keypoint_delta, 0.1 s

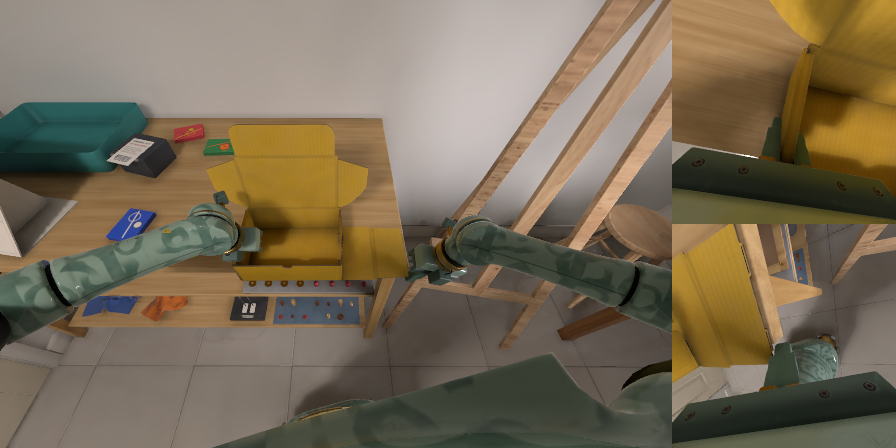R 182 597 294, -36 93 11, 93 36 0, 0. L -220 564 361, -1 91 42, 100 0 1, 9. Base. Head -13 53. Camera 587, 0 80 61, 100 0 0

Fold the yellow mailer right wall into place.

R500483503493497501493498501 L500508499491499502509499502 B500500500 E500500
